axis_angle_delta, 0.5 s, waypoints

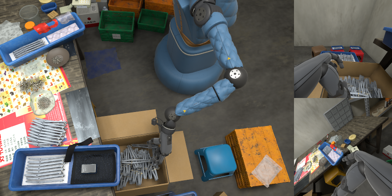R 551 -53 927, 36 79 -50, 71 -58 -40, 96, tips 17 -13 122, 29 106 124, 6 107 125, -18 107 121. L 595 714 631, 67 2 -74, 10 -99 6, 24, tips 17 -18 107, 26 -74 109, 6 -44 75, -13 -40 66. Camera 688 880 1706, -14 -38 -92, -95 32 1

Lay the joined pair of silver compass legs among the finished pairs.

done
